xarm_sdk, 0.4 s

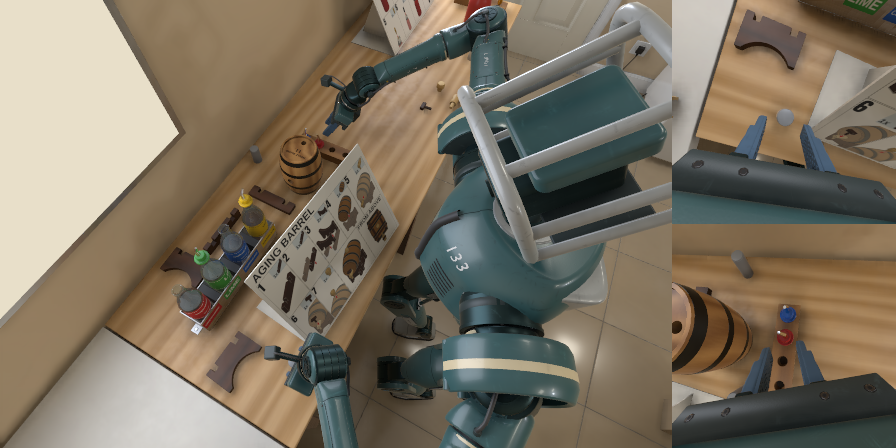R 404 -479 916, 51 -2 -86, -4 -100 0, 34. L 387 194 893, 36 -10 -93, -31 -95 -1, 48. Base. Camera 265 305 1766, 8 -47 -88, -99 -12 -3
right.set_servo_cartesian([404.1, -479.4, 915.8, -180.0, -30.9, -2.3])
right.set_gripper_position(259)
left.set_servo_cartesian([386.9, 194.1, 892.9, -179.2, -22.2, -18.1])
left.set_gripper_position(369)
base.move(0.0, 0.0, 0.0)

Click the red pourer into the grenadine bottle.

right.set_servo_cartesian([404.2, -479.4, 911.4, -180.1, -30.9, -2.4])
left.set_servo_cartesian([386.7, 193.9, 893.1, -179.2, -22.2, -18.1])
base.move(0.1, -0.2, 0.0)
